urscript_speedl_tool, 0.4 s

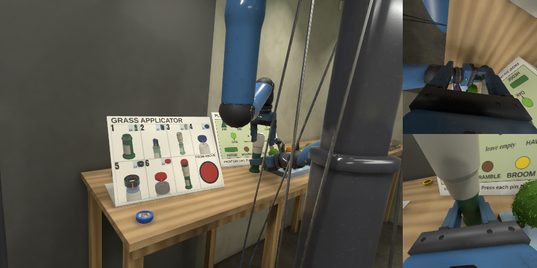R 292 321 1119, -59 31 74, 78 -1 62, 41. L 273 186 969, 12 99 9, -69 2 72, 74. Base. Camera 372, 1 18 98, 100 -7 0

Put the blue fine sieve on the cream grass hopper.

speedl(in_tool([0.000, 0.000, 0.000, 0.00, 0.00, 0.00]), a=5) # right
rq_move(170) # right
speedl(in_tool([0.219, -0.086, 0.128, 0.19, 0.28, -0.81]), a=5) # left
rq_move(53) # left
set_base([0.000, 0.000, 0.000])
